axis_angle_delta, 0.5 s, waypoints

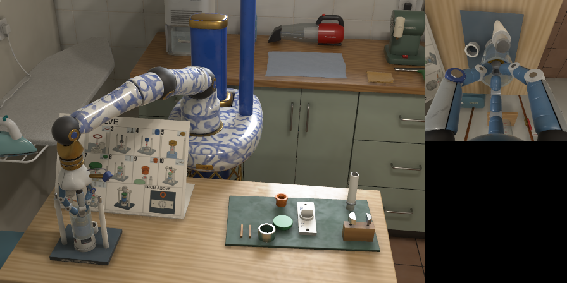R 634 -243 141, 1 1 -100, 89 -46 0, 14, tips 0 -15 146, 12 8 146, -13 7 147. Base. Camera 1836 308 1102, -85 -13 -51, -14 99 -1

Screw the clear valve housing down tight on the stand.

position: 0.1 0.1 -0.7; rotation: 0.01 0.01 -1.00 60.9; gripper: 2.1; thumb: 0.0 0.0 0.0; index: 0.6 0.4 0.3; middle: -0.2 0.1 0.0
base: 0.0 0.0 0.0
